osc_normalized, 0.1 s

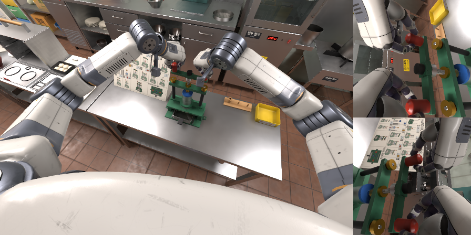R 604 -39 1109, 37 -30 -88, 62 79 -1, 9, tips 19 29 124, 17 62 125, 7 45 62, -10 43 56, -22 42 51. L 635 102 1111, 47 16 -87, -32 95 0, 9, tips 18 -31 124, 17 -63 126, 7 -45 63, -10 -43 56, -22 -42 51. Base. Head 9 58. Camera 120 11 1505, 52 8 -85, 16 -99 0

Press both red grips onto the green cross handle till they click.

[0.000, 0.000, 0.000, 0.000, 0.000, 0.000, 1.00, -0.009, -0.041, 0.016, -0.008, 0.040, 0.020, 0.000, 0.000, 0.000, 0.000, 0.000, 0.000, 0.000, 0.000, 0.000, 0.000, 0.000, 0.000, 0.000, 0.000, 0.000, 1.00, -0.002, 0.044, 0.016, -0.005, -0.039, 0.017, 0.000, 0.000, 0.000, 0.000, 0.000, 0.000, 0.000, 0.000, 0.000, 0.000, 0.000, 0.000, 0.000, 0.000]
